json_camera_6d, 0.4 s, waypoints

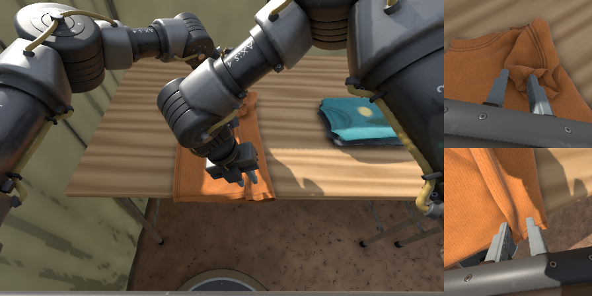R 65 82 536, 45 55 70, 89 -27 -36, 26. L 33 -168 716, 36 26 90, 70 57 -44, 30. Base. Head 0 52. Camera 1291, 0 -61 -79
{"right": {"position": [0.065, 0.082, 0.536], "rotation": [0.011, -0.790, 0.613, 0.895, -0.266, -0.359], "gripper": 0.026}, "left": {"position": [0.033, -0.168, 0.716], "rotation": [0.621, -0.783, -0.023, 0.698, 0.566, -0.439], "gripper": 0.030}, "base": [0.000, 0.000, 0.000], "head": [0.002, 0.908]}

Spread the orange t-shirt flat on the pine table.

{"right": {"position": [0.052, 0.063, 0.509], "rotation": [0.010, -0.790, 0.613, 0.938, -0.204, -0.279], "gripper": 0.030}, "left": {"position": [0.017, -0.188, 0.681], "rotation": [0.633, -0.774, 0.006, 0.697, 0.566, -0.440], "gripper": 0.034}, "base": [0.000, 0.000, 0.000], "head": [0.001, 0.906]}
